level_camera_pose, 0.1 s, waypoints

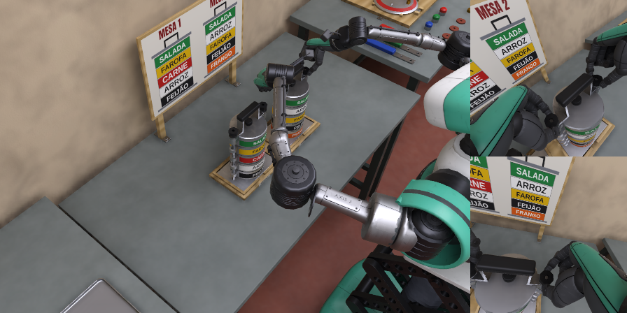R 231 962 1183, -30 94 -18, -52 0 85, 9, tips 10 31 123, 17 64 125, 7 45 62, -10 43 56, -22 42 51. L 138 963 1077, 30 94 17, 50 0 -87, 10, tips 16 -29 124, 15 -63 125, 7 -45 63, -10 -43 56, -22 -41 51. Base. Camera 1201, 0 76 65, 100 0 0
R558741546470594482448500585009t500500500i500500500m500500500r500500500l500500500 L534741519530594517550500413010t500500500i500500500m500500500r500500500l500500500 B500500500

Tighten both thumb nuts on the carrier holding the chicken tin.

R558741546469594485456500590000t519539480i507464481r500499500 L535740519532594513538500408000t501461481i508539479l500500501
